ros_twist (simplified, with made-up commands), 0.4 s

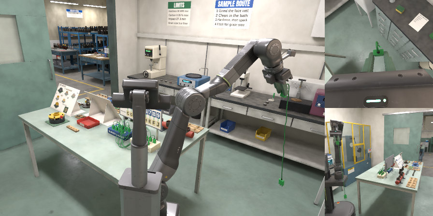R 274 -533 694, 26 -51 -82, -89 -46 0, 24. Base. Camera -710 -159 948, 92 15 -36, 18 -98 4

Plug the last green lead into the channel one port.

twist: {linear: {x: -0.004, y: 0.002, z: 0.001}, angular: {x: 0.00, y: 0.00, z: 0.00}}
gripper: {position: 0.000}
cmd_vel: {linear: {x: -0.109, y: 0.271}, angular: {z: -0.342}}
